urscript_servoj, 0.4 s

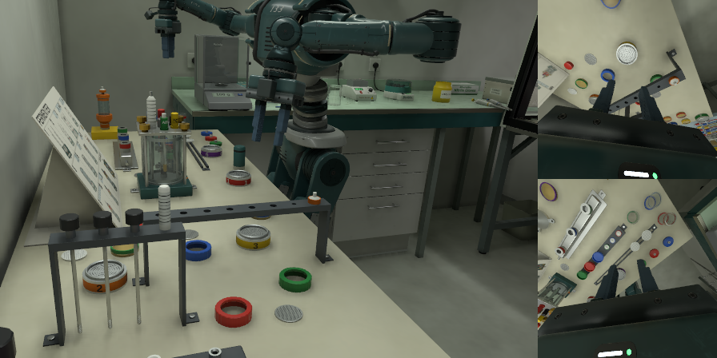R joints 87 85 -70 112 -83 107 60, 359 -418 330, 0 0 -100, -53 -85 0, 34. L joints 92 113 -94 135 -103 82 61, 268 458 231, 18 14 -97, -61 79 0, 42. Torso joints 489. Base. Camera 569 1323 449, -32 -89 -32, -95 32 5
servoj([1.5270, 1.4779, -1.2138, 1.9520, -1.4493, 1.8644, 1.0544]) # right
rq_move(176) # right
servoj([1.5997, 1.9784, -1.6376, 2.3580, -1.8057, 1.4378, 1.0576]) # left
rq_move(157) # left
set_torso([0.489])
set_base([0.000, 0.000, 0.0000])

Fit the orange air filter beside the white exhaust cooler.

servoj([1.5305, 1.4760, -1.2107, 1.9501, -1.4477, 1.8703, 1.0548]) # right
servoj([1.5755, 2.2092, -1.7103, 2.2474, -1.8808, 1.2763, 0.8438]) # left
set_torso([0.487])
set_base([0.000, 0.000, -0.0003])
